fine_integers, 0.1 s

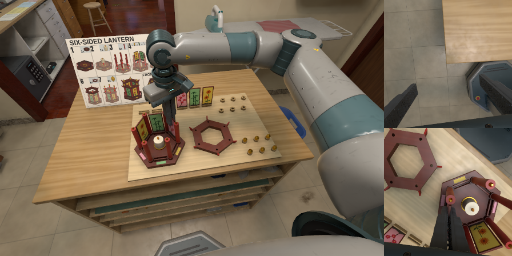R 541 -45 127, 1 1 -100, -43 90 0, 3. L 409 443 228, 0 0 -100, 0 -100 0, 128. Base. Head -14 50. Camera 129 -17 578, 62 -16 -77, -25 -97 0
54100,-4485,12658,-6894,30535,53,281,40911,44289,22849,31403,12,-30,12800,0,0,0,-2495,8786

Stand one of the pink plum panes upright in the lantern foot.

54026,-4417,12565,-6955,30776,8,0,40922,44326,22834,31409,17,-12,12800,-2,14,3,-2492,8786
